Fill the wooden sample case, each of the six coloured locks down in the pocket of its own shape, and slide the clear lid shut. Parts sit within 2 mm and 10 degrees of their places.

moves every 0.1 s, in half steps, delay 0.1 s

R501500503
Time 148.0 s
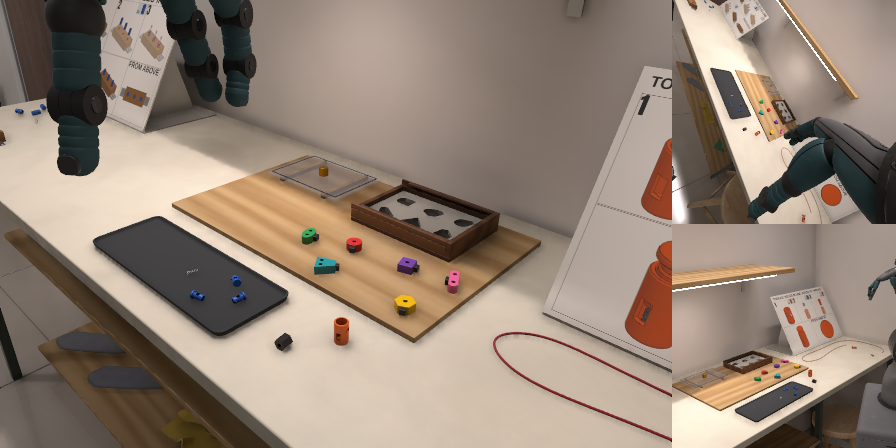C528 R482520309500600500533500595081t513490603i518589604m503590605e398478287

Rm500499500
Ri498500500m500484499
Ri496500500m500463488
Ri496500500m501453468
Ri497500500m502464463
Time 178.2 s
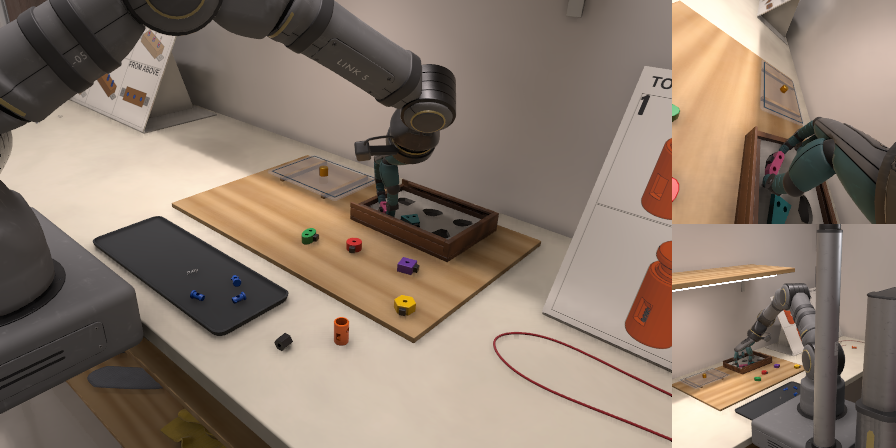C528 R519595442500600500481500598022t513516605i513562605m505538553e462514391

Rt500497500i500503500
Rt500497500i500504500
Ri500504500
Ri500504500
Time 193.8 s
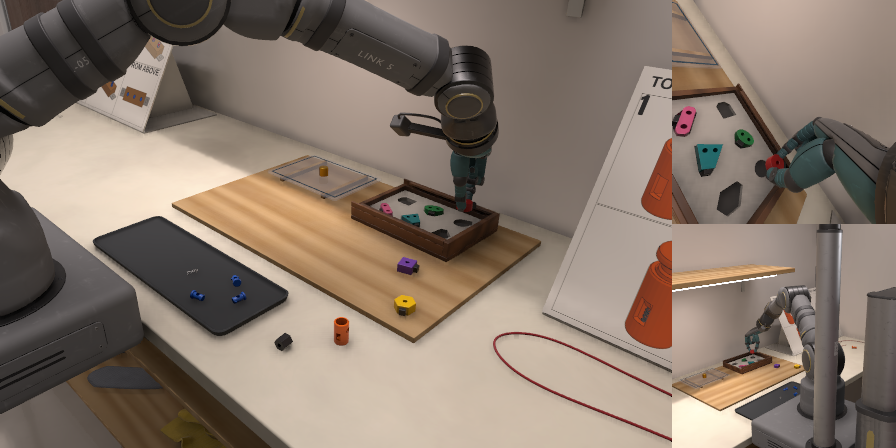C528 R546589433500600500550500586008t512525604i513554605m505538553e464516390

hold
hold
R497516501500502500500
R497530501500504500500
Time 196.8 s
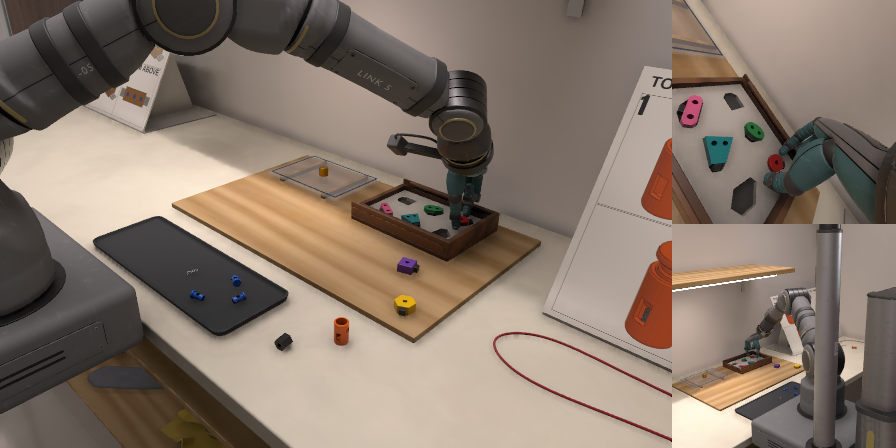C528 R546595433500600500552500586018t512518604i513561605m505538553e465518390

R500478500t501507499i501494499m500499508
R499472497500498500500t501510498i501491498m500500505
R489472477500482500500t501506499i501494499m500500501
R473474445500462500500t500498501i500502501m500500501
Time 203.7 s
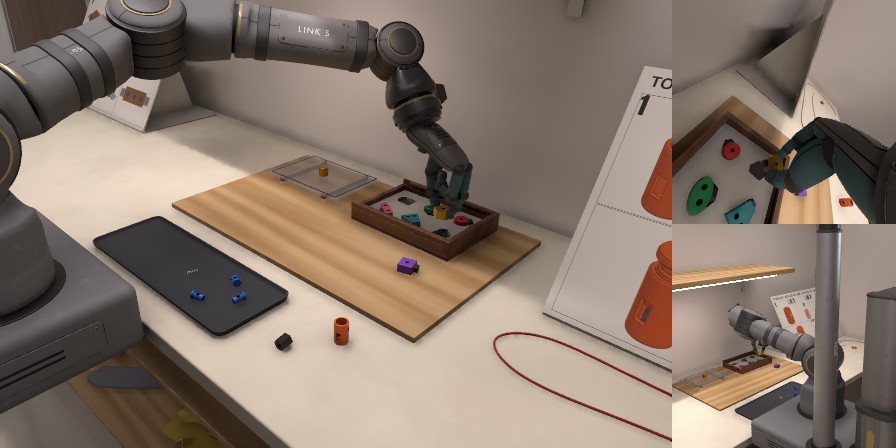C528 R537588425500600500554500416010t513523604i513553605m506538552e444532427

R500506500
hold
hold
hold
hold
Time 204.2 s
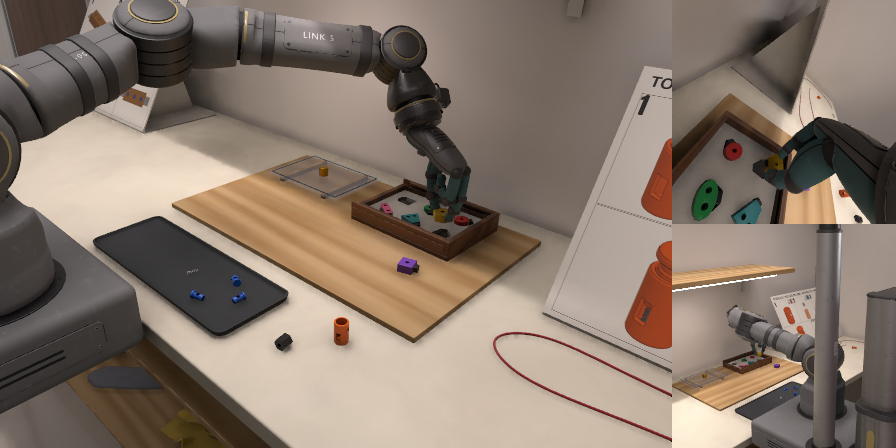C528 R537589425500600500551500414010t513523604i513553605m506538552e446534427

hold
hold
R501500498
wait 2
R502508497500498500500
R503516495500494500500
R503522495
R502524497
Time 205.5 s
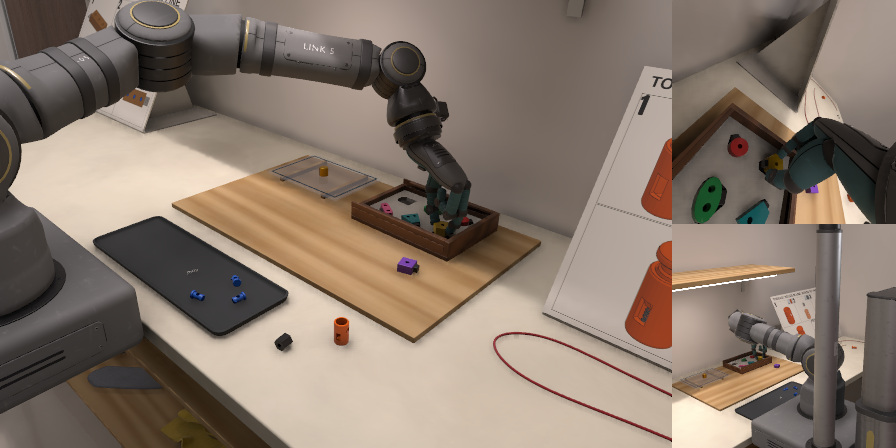C528 R538594425500600500553500415010t513523604i513553605m506538552e446536427

hold
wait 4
Rt501507498i501493498
Rt500501500i500499500
Rt500499500i500501500
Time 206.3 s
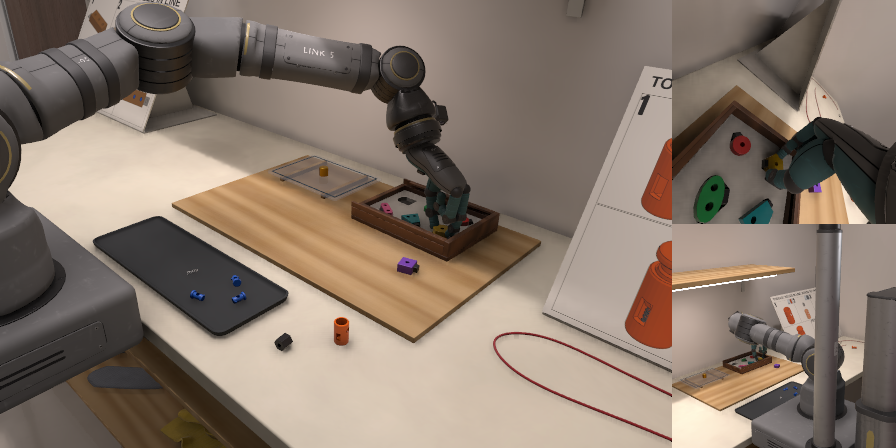C528 R537595425500600500553500415011t513522604i513553605m506538552e446536428

Rt500499500i500502500
Rt500498500i500503500
Rt500498500i500503500
Rt500497500i500504500
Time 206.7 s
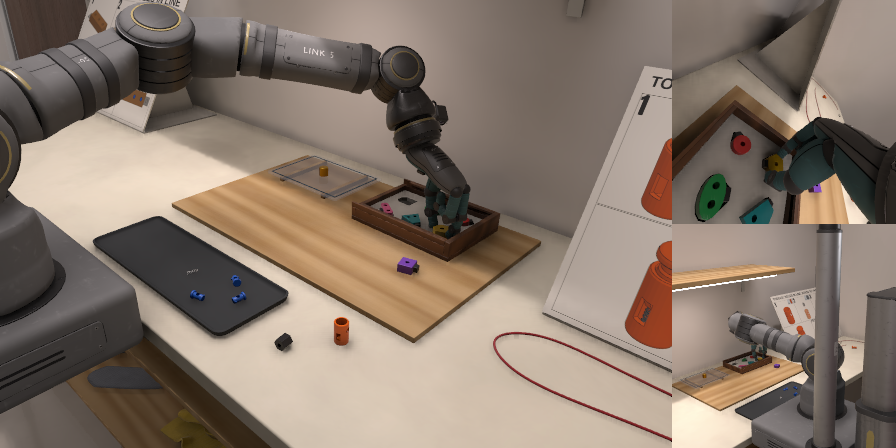C528 R537595425500600500553500415013t513520604i513554605m506538552e446536428

R501500498t500499500i500504500
Rt500501500i500504500
Rt500501500
hold
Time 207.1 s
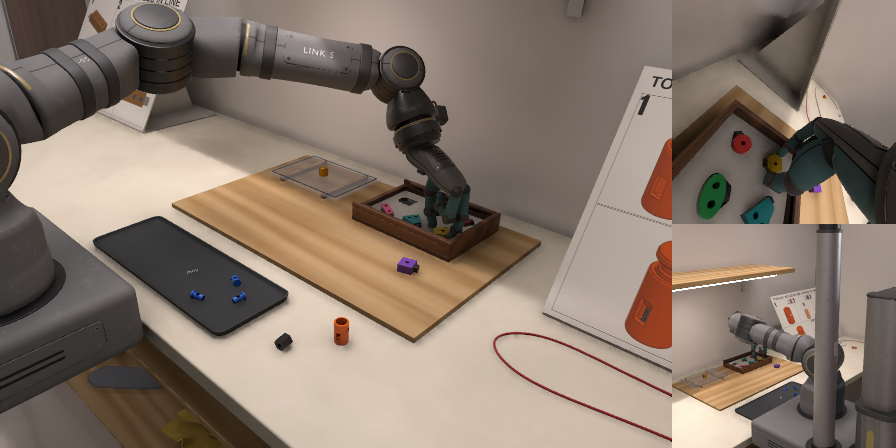C528 R537595425500600500553500415017t513519604i513557605m506538552e446536428

R500498500
R500492500i499501500
R500486500
R501480498i500501500m500499503
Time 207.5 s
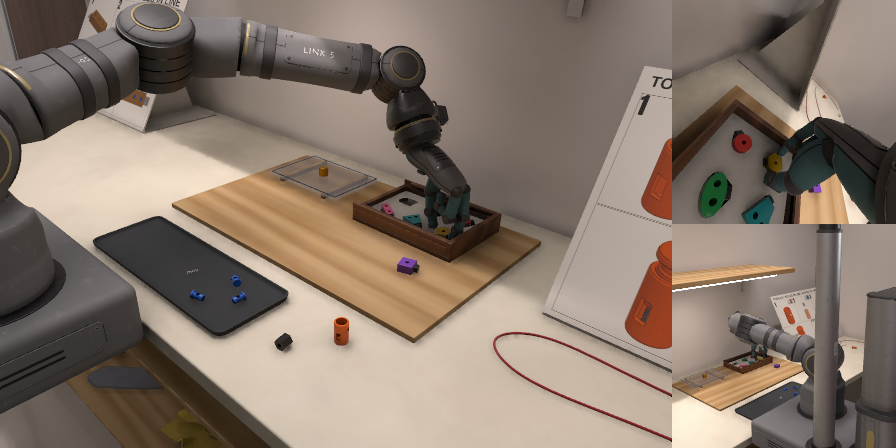C528 R537595425500600500553500415017t513519604i513559605m506538552e446536428

R501474498m500499505
R495472492500512500500t500498500i500502500
R485470479500532500500i500501500m500500505
R472474462500558500500m500500505
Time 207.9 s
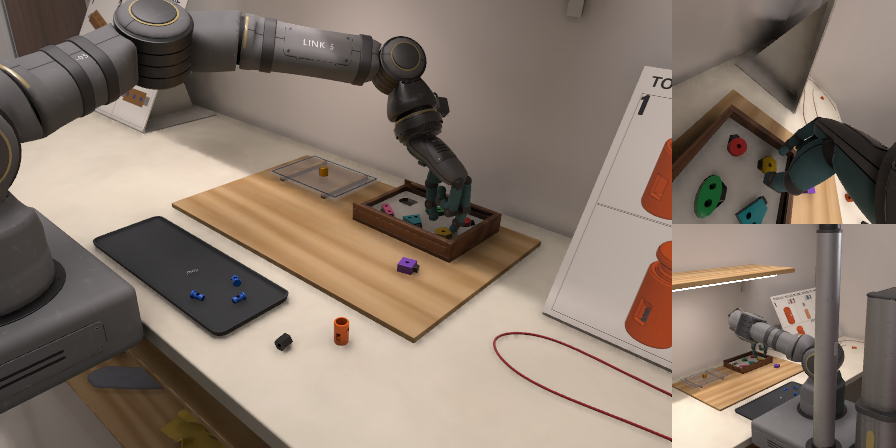C528 R537591424500600500551500414018t513519604i512561605m506537557e446534427

R459476444500582500500m500500505
R451484435500598500500
R445490429499608502500
R448500432499602502500
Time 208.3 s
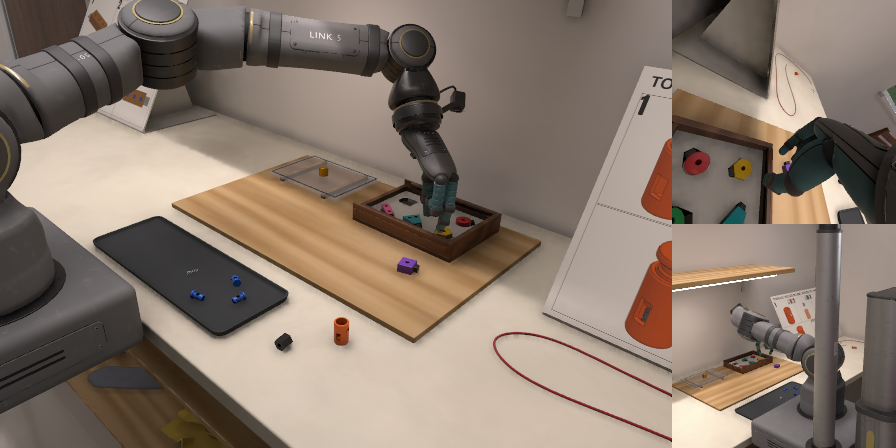C528 R532588417500600500517500401019t513518604i513561605m506537562e448534425

R456506442499586502500e531514477
R469512459499562502500
R481512477
R492510490500516500500
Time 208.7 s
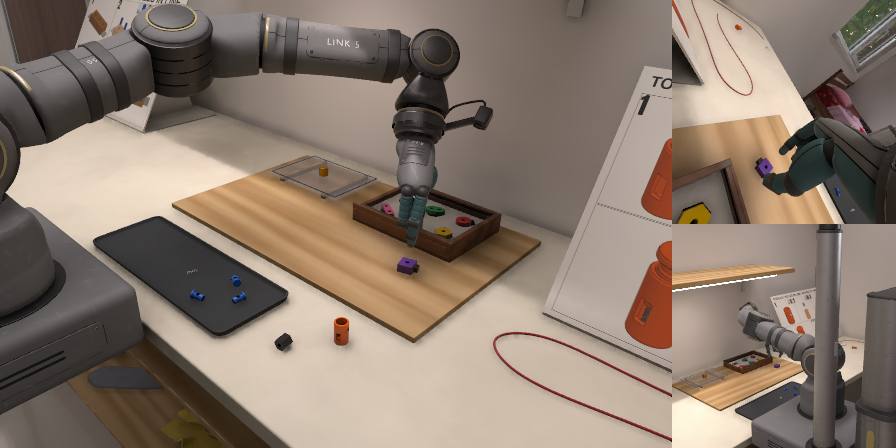C528 R525588408500600500468500405019t513518604i513561605m506537562e453536421

hold
R499504497
hold
hold
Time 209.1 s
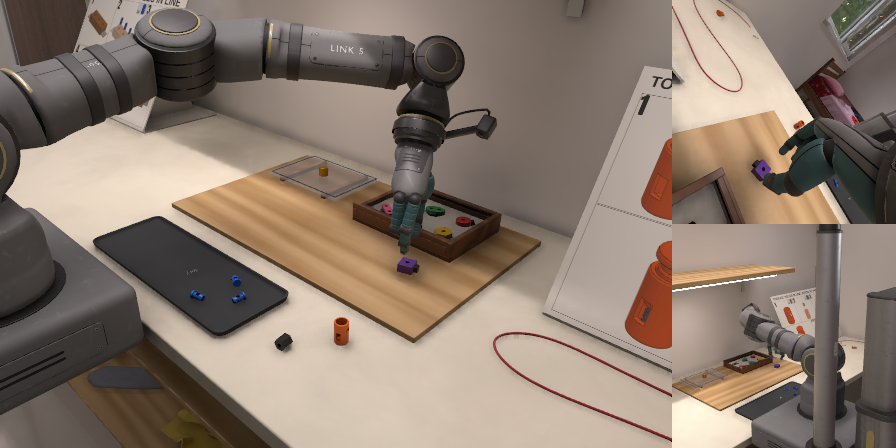C528 R524589407500600500461500408019t513518604i513561605m506537562e454537421

hold
R500512500
R500524500
R500534500
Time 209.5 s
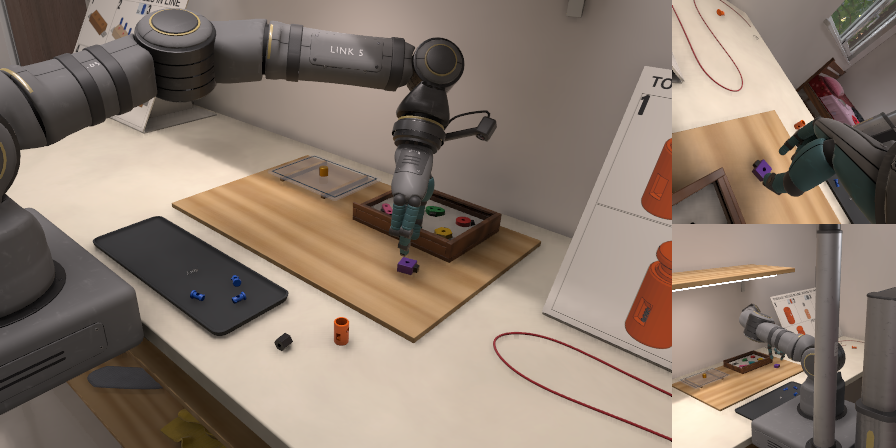C528 R524590406500600500461500408019t513518604i513561605m506537562e454537421

R500538500
R500532500
R500526500t500503500i500497500
Rt500505500i500495500
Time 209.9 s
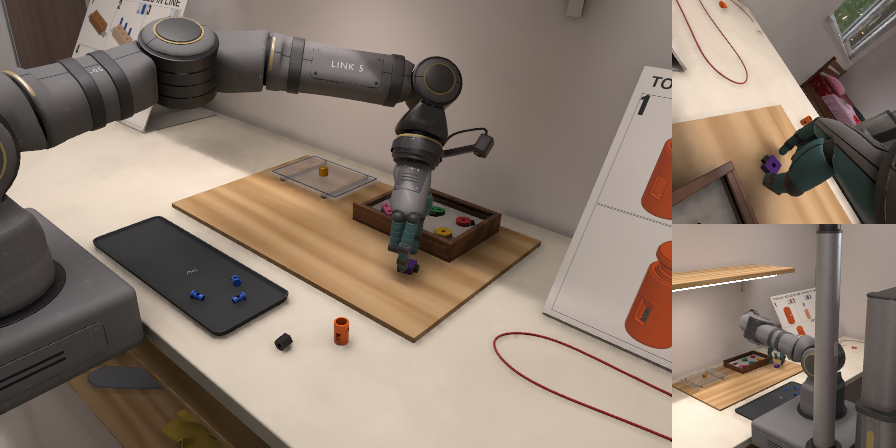C528 R524596406500600500461500408019t513518604i513561605m506537562e454539421

hold
Rt500504500i500495500
Rt500504500i500495500
Rt500504500i500495500
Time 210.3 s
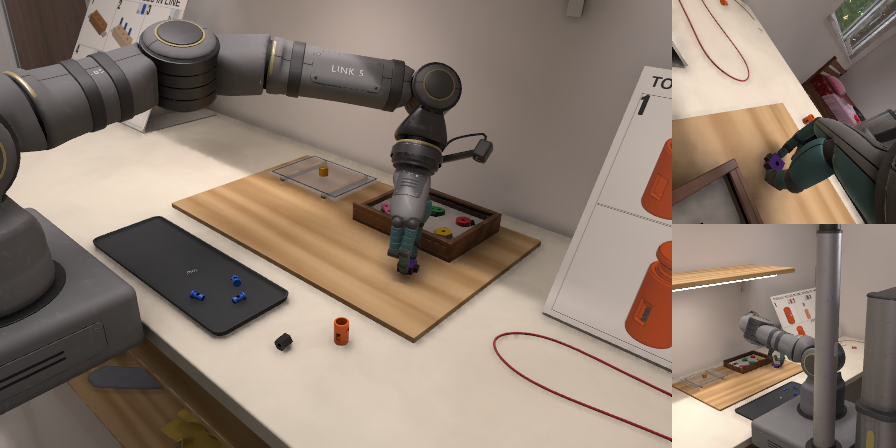C528 R524597407500600500461500408010t513523604i513555605m506537562e454540421

Rt500504500
Rt500503499i501495499
Rt501508498i502491497m500500497
Rt501513496i502486495
R500498500i502488496
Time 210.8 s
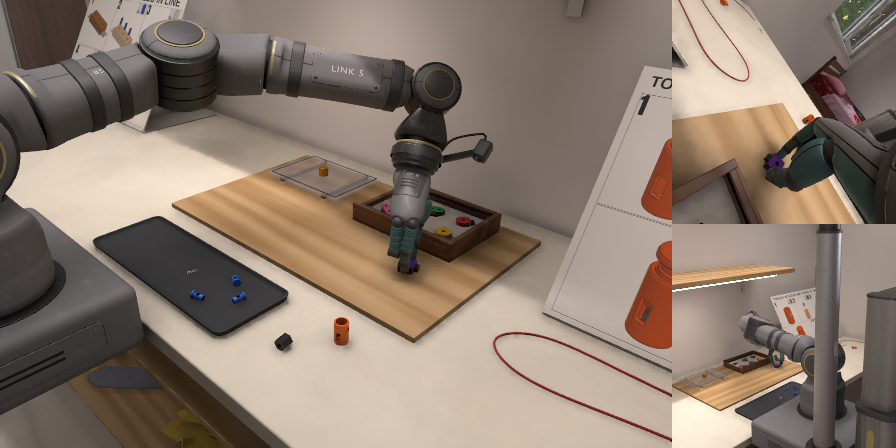C528 R524597407500600500461500408008t513524605i513553605m506537562e454540421

R500486500t501514496i502487496m500500497
R500474500
R500458500m500500497
R499450502502496501500
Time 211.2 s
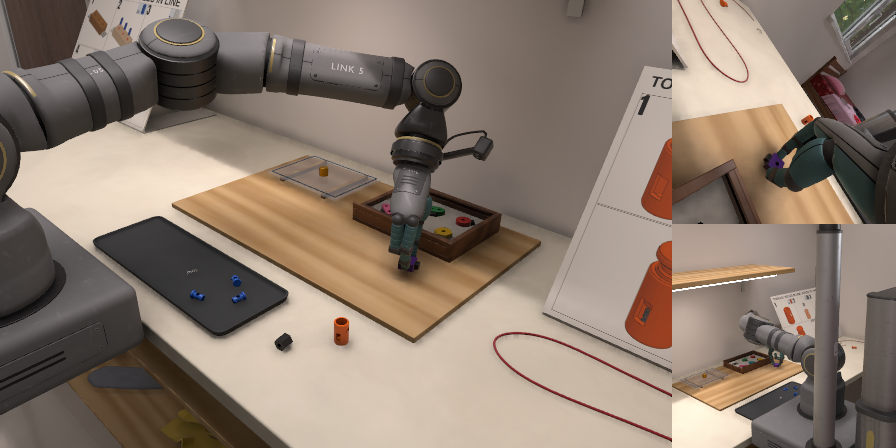C528 R524596407500600500461500408007t513525604i513552605m506537558e454539421

R502456513502476501500m500500497
R503468525500452500500
R506480544500420500500
R508484556500396500500t502514496m500500498e414470552
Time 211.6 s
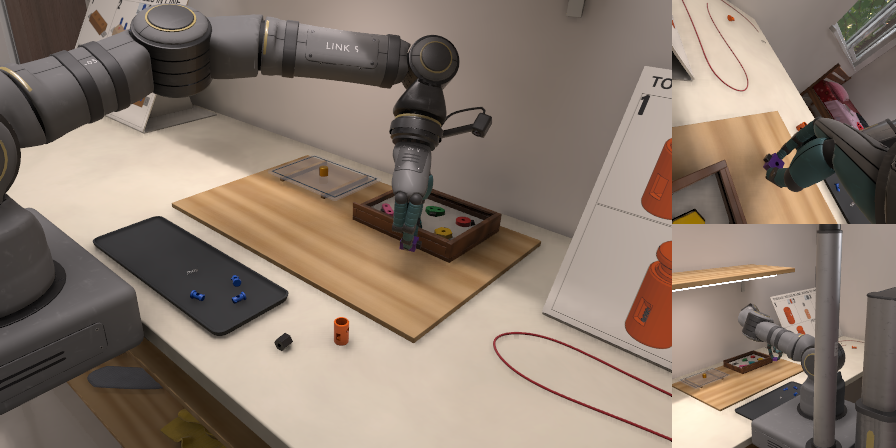C528 R524589409500600501475501403007t513525604i513552605m506537555e449534425

R507486565500382500500
R505488569498376499500
R506490570498374499500
R506494570498372499500
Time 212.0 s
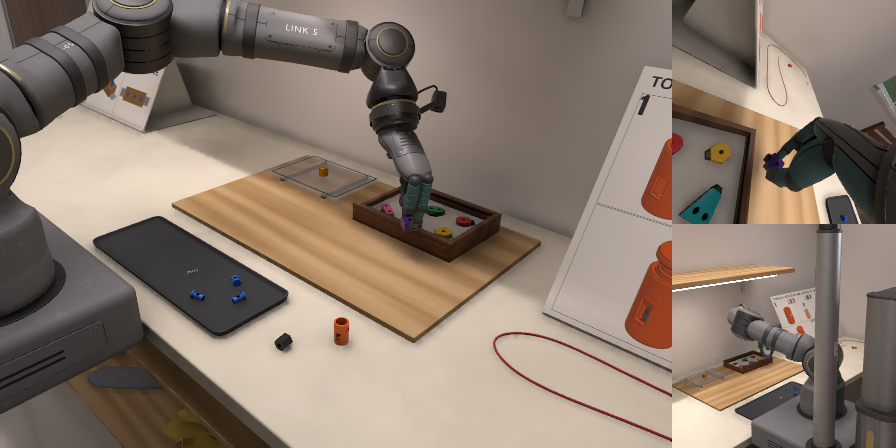C528 R525587418500600501529501404007t513525604i513552605m506537553e438530430

R506496570500372500500
R506496570500372500500
R507498568501372498500
R507500568501372498500
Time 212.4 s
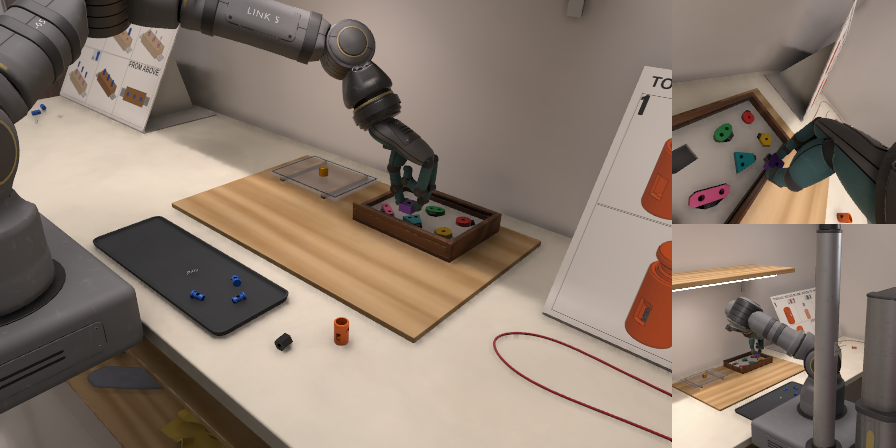C528 R526586430498600500588502453007t513525604i513552605m506537553e428514427

R507502568501372498500
R508500571501372498500
R510496572504372498500
R512492571504374498500
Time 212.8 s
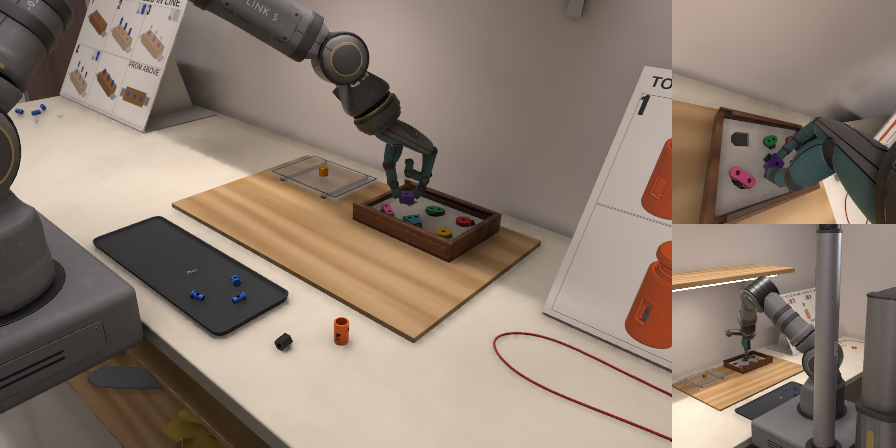C528 R526588439497600499599503513007t513525604i513552605m506537553e435504415

R513490560505390496500
R511492547507412497500
R508500529506444499500
R506506513
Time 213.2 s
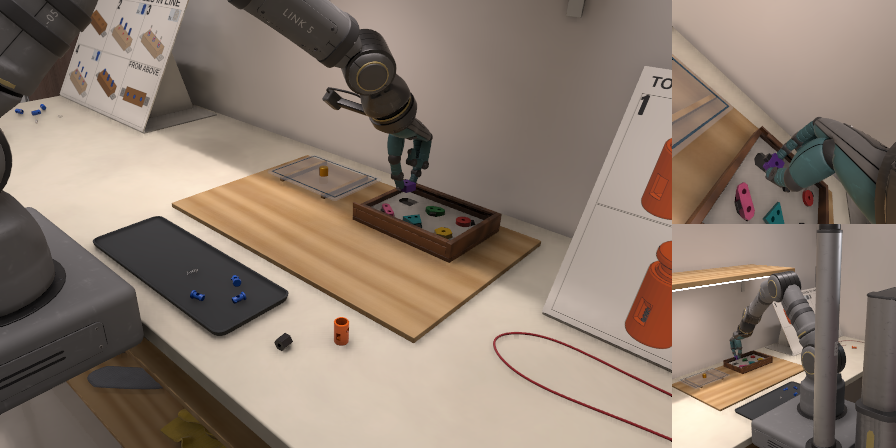C528 R527588450499600498573502568007t513525604i513552605m506537553e449503399

hold
R502504501
hold
hold
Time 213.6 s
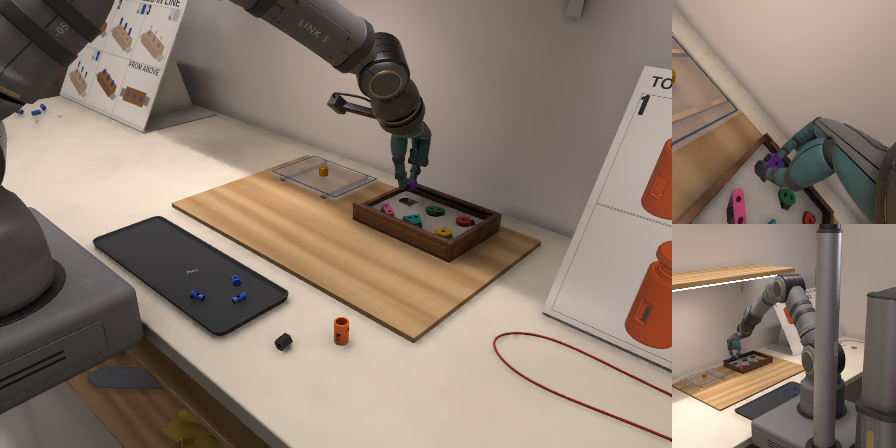C528 R528589451500600500564500577007t513525604i513552605m506537553e453505396

hold
R504508498500504500500
R505518496501506498500
R505526496501506498500
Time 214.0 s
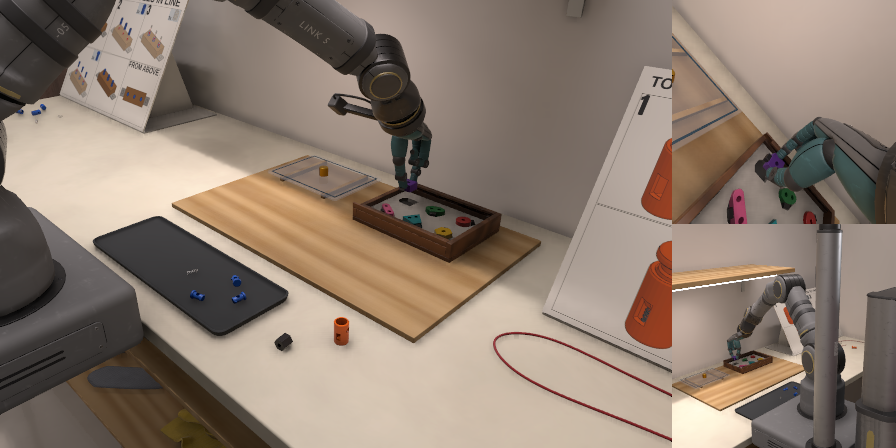C528 R528589451499600500565500576007t513525604i513552605m506537553e453505396

R504528498
R501524498500502500500
R500520500
R500514500
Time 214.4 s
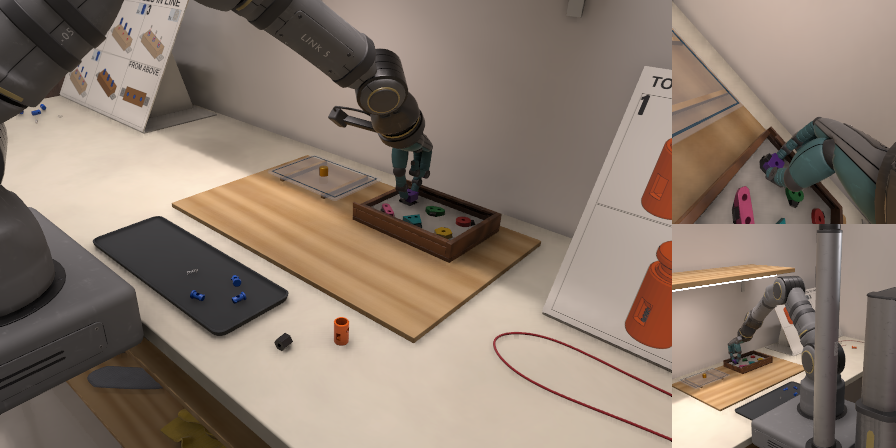C528 R529594451500600500566500575007t513525604i513552605m506537553e455507396

R501510498
R501506498
hold
hold
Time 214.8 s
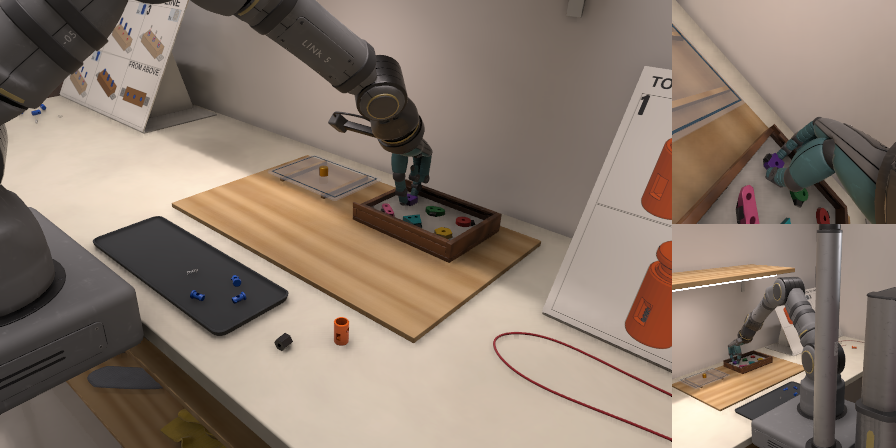C528 R529595451500600500566500575007t513525604i513552605m506537553e455508396

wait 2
Rt502513496i501489496m500501500
Rt501506499i501495499
Rt500499500i501500500m500499500
R500500500i500501500m500499500
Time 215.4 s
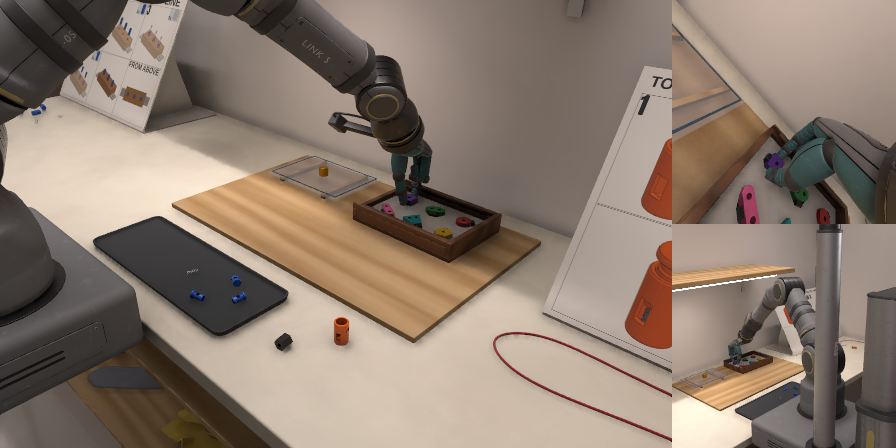C528 R529595451500600500566500575008t513524605i513552605m506538553e455508396

Rt500498500i500502500
Rt500498500i500503500
Rt500497500i500504500
Rt500496500i500504500
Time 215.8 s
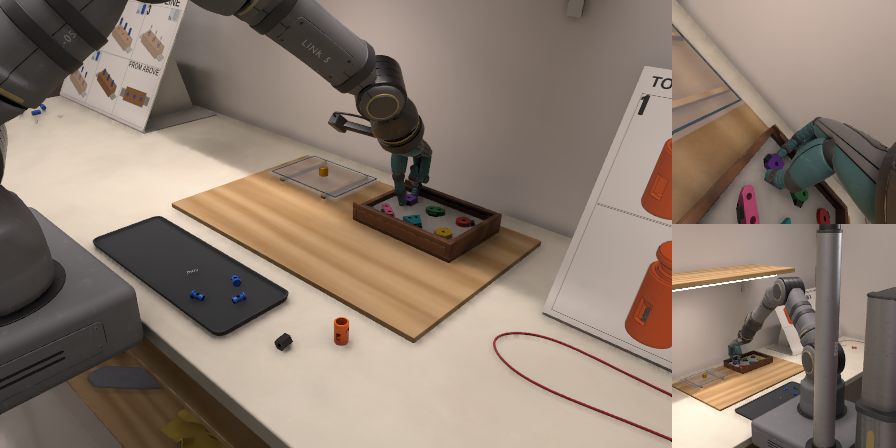C528 R529595451500600500566500575011t513522605i513554605m506537553e455507396

Ri500504500
Rt500497500
hold
Rt500498500
R502498501
R502486501i499503501
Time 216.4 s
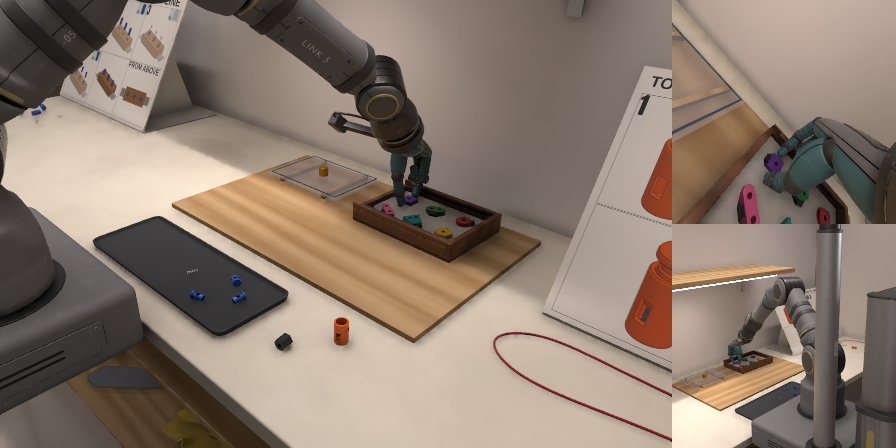C528 R529595451500600500566500575015t513519604i513557605m506537553e455507396

R502472501t501500500
R500462500t500502500
R500464500i500499500m500500504
R500474500m500500505
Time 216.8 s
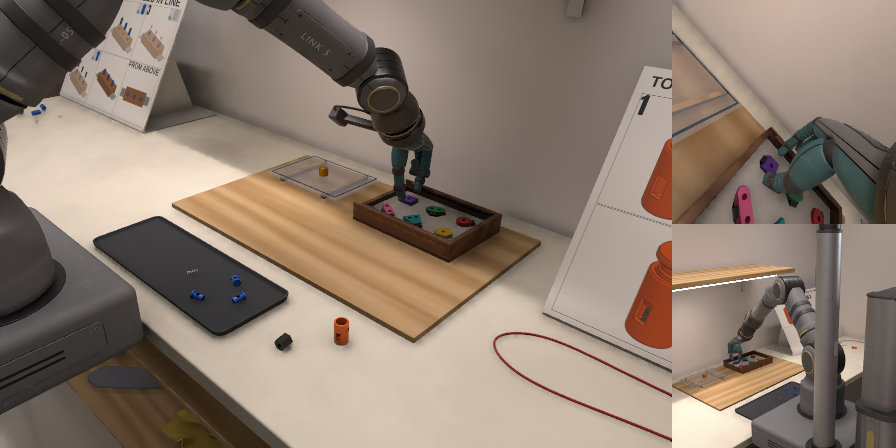C528 R529592451500600500566500575017t513518604i513560606m506537553e454506396

Rm499500505
Rm499500505
Rm499500504
hold
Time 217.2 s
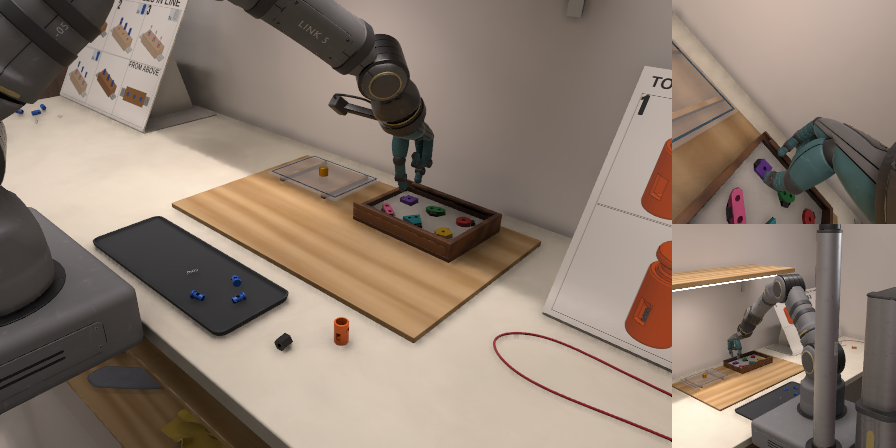C528 R529589451500600500566500575015t513520604i513559606m505536559e453505396

Rm500500502
hold
Rt500496501i500506501m500501506
Rt499486502i500517501m499504521
Rt500476500i503524499m499524538
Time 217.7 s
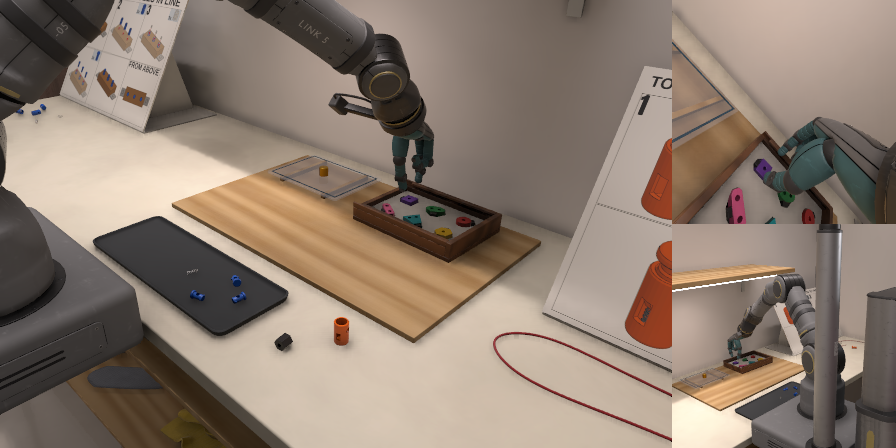C528 R529589451500600500566500575019t513518605i513562607m505536565e453505396

Rt500475498i505521498m500544536
Rt500482497i504514498m501545522
Rm501533507
Rt500496499i503503499m501517500
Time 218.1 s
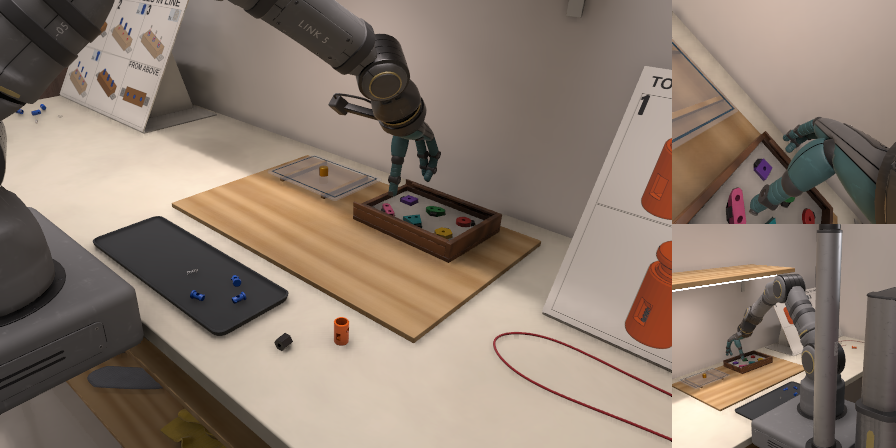C528 R529589451500600500566500575081t512491604i517588605m505582606e453505396

hold
R495498504500506500500t500507501i502497500m500497499
R478494517499528502500t500511501i501493500m500489500
R457488532499552502500t500512501i500491500m500487500
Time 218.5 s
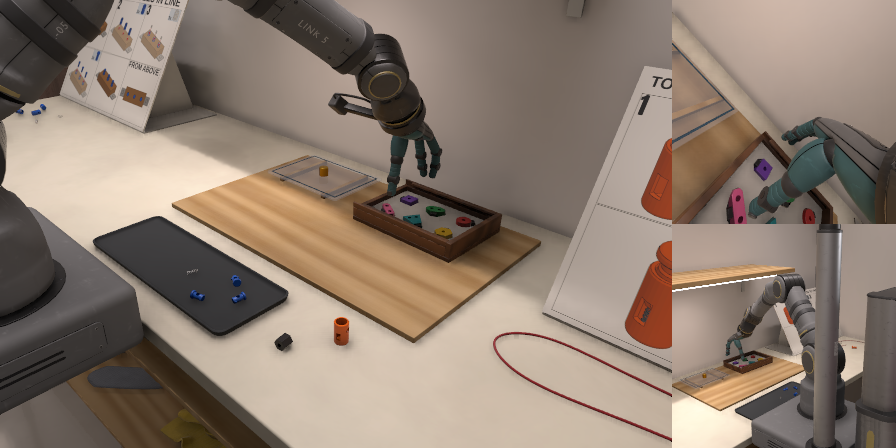C528 R529589451500600500568500574079t513493604i520583606m505587605e453505397

R437486548499576502500t500512500i500493499m500487500
R429486557498590499500t500511500i500492499m500488500e366504626
R420488566499604497500t500512500i500490500m500488500
R413486573499616497500t500512500i500489500m500488500
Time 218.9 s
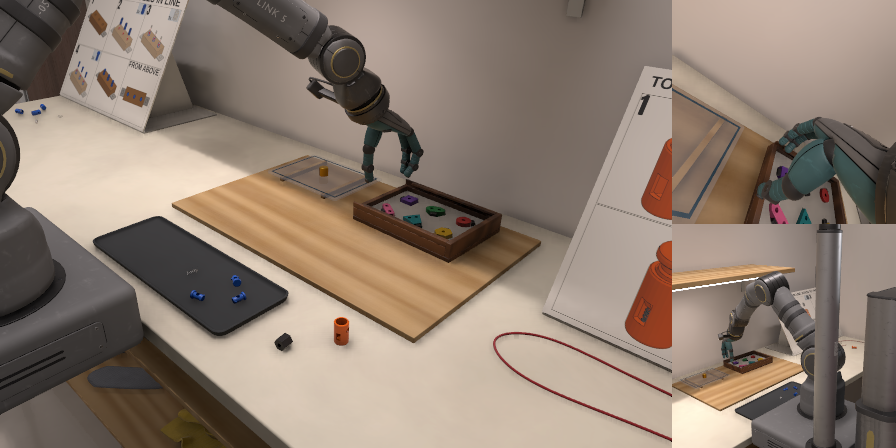C528 R519588458497600499591503542051t513508605i520573605m505570605e439503410

R405486582499626494500t500510500i500489500m500495500
R399488588500632493500t500503500i500495500m500495500
R403498581497624493500t500503500i500495500m500497500
R416508568497604493500
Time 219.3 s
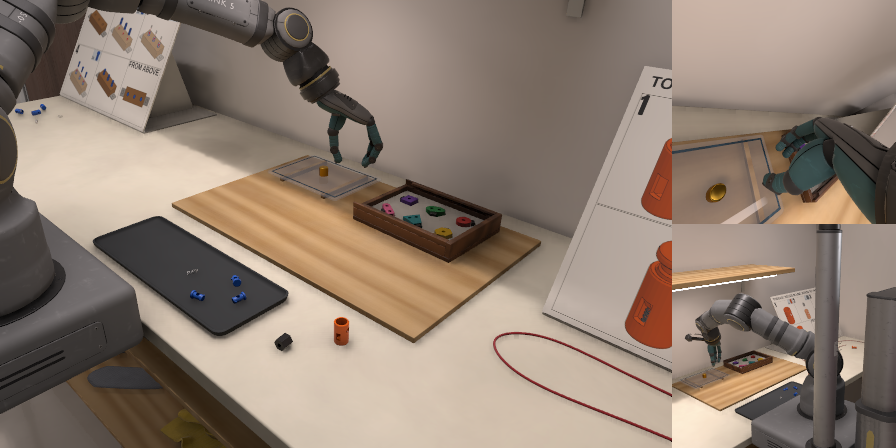C528 R503587472498600501595502468031t513517605i520562606m505561605e416521433

R438514547497574498500t501507498i500495499m500496499
R464516525498544499500t500501500i500498500m500499500
R483512508i501500500
Ri500501500
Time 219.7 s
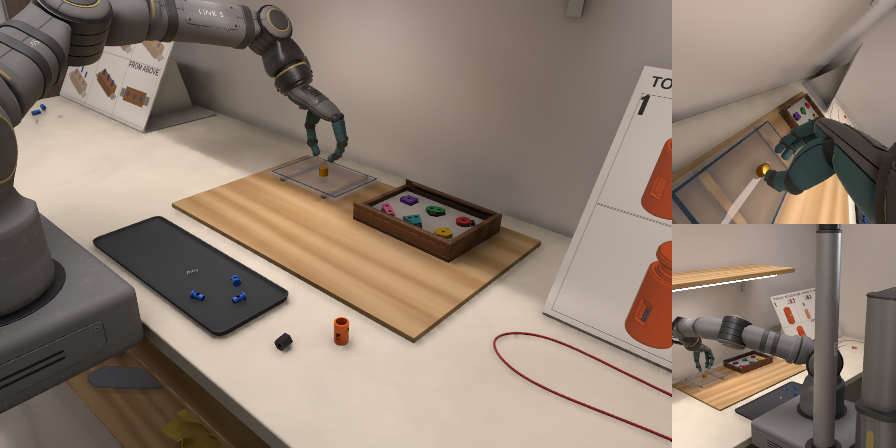C528 R495589478500600500580500440025t513521604i520558605m505558605e417530437

Ri500501500
R501502498
hold
hold
hold
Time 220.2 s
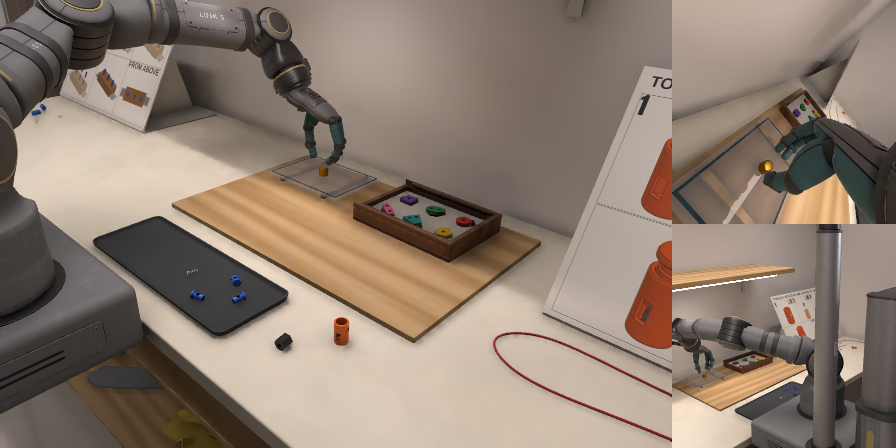C528 R495589478500600500579500439027t513519605i520559605m505559605e417531437

R503508499
R503516499
R503526499
R501528498
R500526500
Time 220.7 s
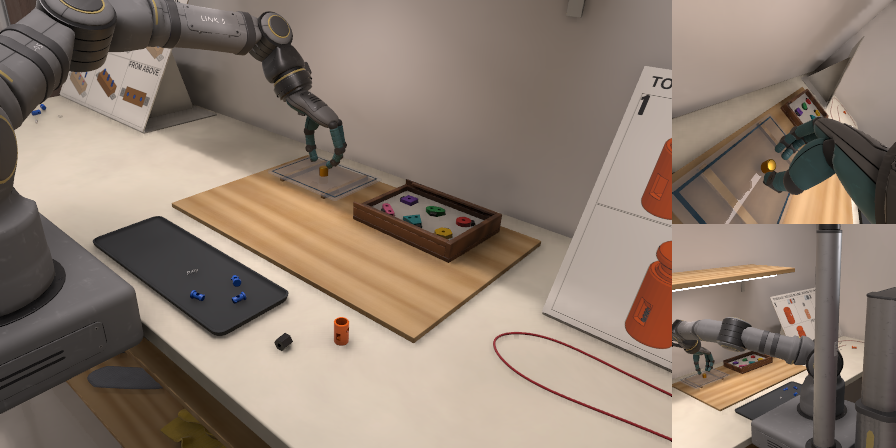C528 R495591478500600500579500439027t513519605i520559605m505559605e418532437

R500520500
hold
hold
hold
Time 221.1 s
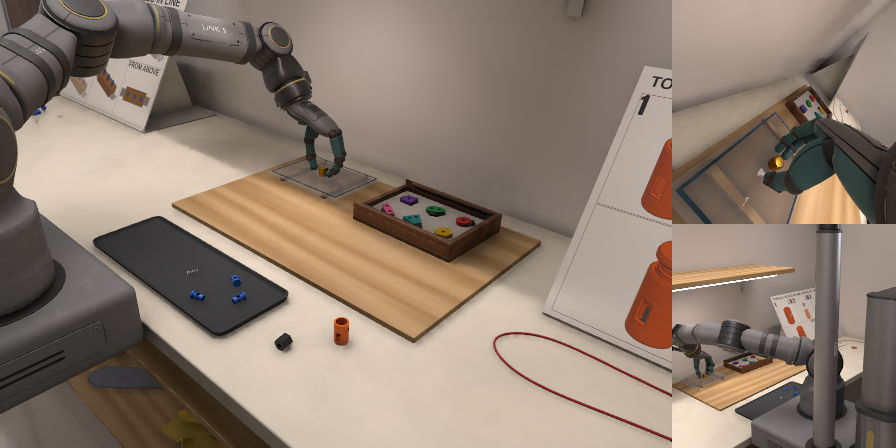C528 R495595478500600500579500439027t513519605i520559605m505559605e418534438

R501500498t500504500i500497500m500498500
Rt500506500i500495500m500495500
Rt500506500i500495500
Rt500505500i500494500m500495500
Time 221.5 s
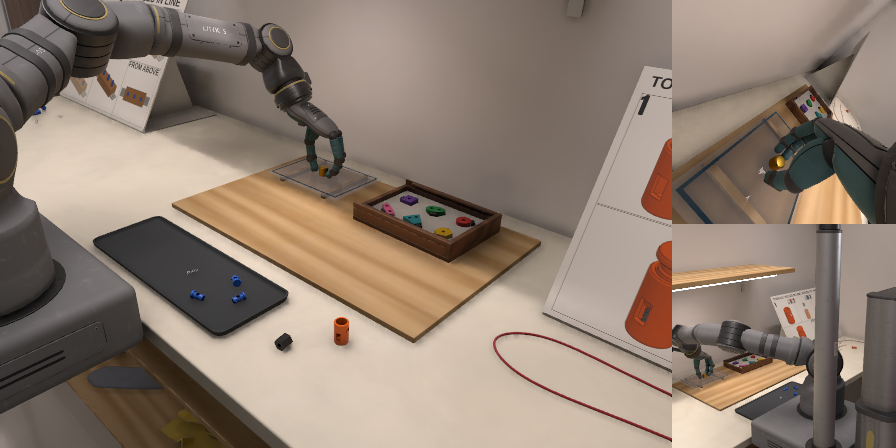C528 R495595478500600500579500439022t513522605i520557605m505557605e418534438

Rt500505500i500494500m500495500
Rt500505500i500494500m500495500
Rt500505500m500495500
Rt500504498i500498499m500499499
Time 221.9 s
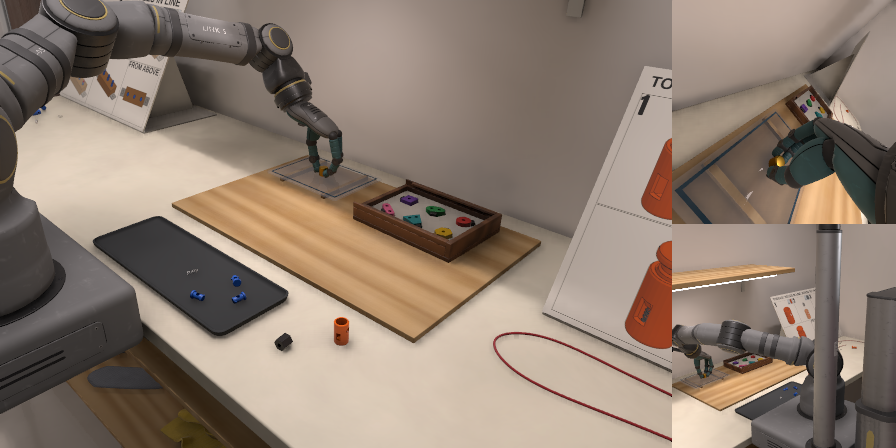C528 R495595478500600500579500439011t513527605i520550606m505551605e418534438

Rt501509497i499497498m500498498
Rt501513495i499495497m500496497
R501498498i499494498
R501490498m499495498
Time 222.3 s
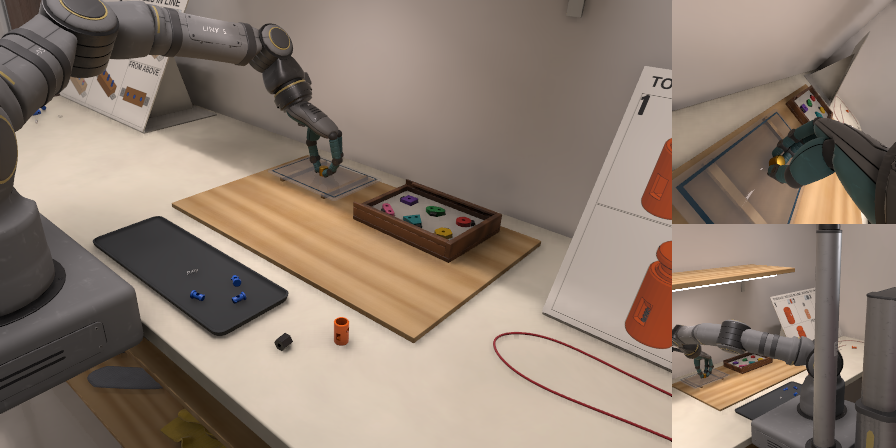C528 R495596478500600500579500439009t513529604i520550605m506551605e418534438

R501478498i499493498
R501466498
R503458495
R518456478
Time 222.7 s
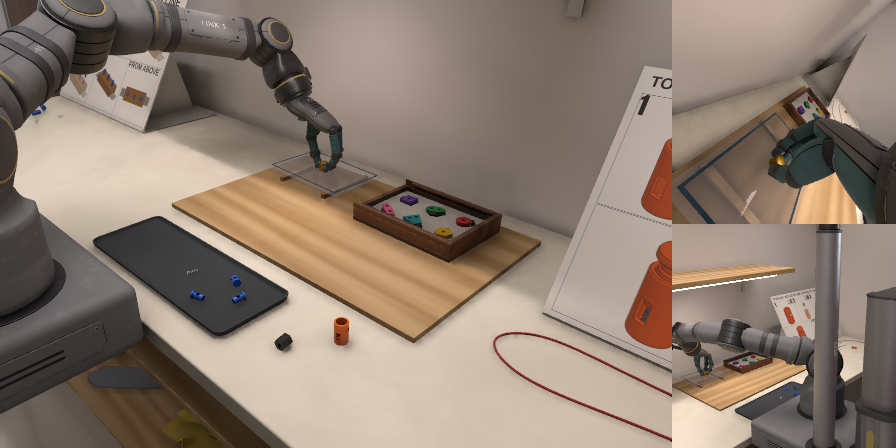C528 R495591478500600500579500439008t513530604i521549605m505551605e418532437

R535460458500502500500
R547476442500504500500
R551492437500506500500
R538502453
